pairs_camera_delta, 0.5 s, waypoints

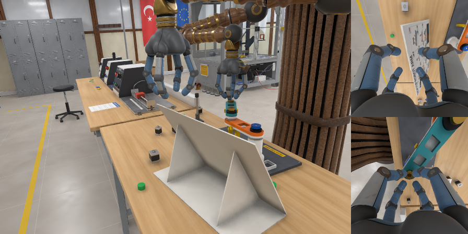R 267 -104 1157, 4 94 33, -92 -9 37, 30, tips 0 -24 179, 25 0 179, 0 26 178, -25 0 179. L -14 -85 742, 6 94 33, 37 -33 87, 70, tips 0 45 179, 45 0 179, 0 -45 178, -45 0 179. Base. Camera 491, -6 -94 -33

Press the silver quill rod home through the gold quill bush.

R: position x=-126 y=-69 z=+136 rotation rx=-0.5 ry=-7.6 rz=-3.9 grip=+12 thumb thumb_x=+0 thumb_y=-7 thumb_z=+0 index index_x=+6 index_y=+0 index_z=+0 middle middle_x=+0 middle_y=+5 middle_z=+1 ring ring_x=-6 ring_y=+0 ring_z=+0 | L: position x=+0 y=-1 z=+1 grip=-1 thumb thumb_x=+0 thumb_y=+0 thumb_z=-1 index index_x=+0 index_y=+0 index_z=+0 middle middle_x=+0 middle_y=+0 middle_z=+0 ring ring_x=+0 ring_y=+0 ring_z=+0 | base forward=+0 left=+0 turn_left=+0.0
